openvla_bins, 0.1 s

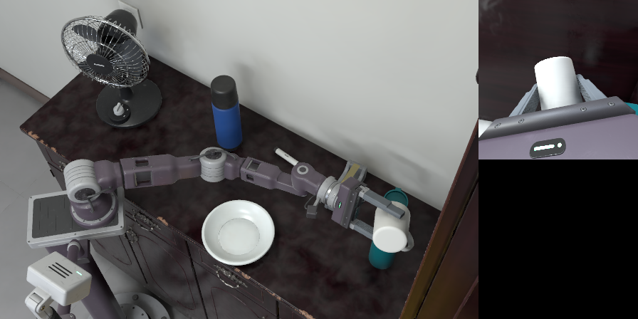R 352 156 1463, 76 45 -46, -12 80 59, 78. Camera 1556, -6 -57 -82

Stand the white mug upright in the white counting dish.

128 128 128 128 128 128 158
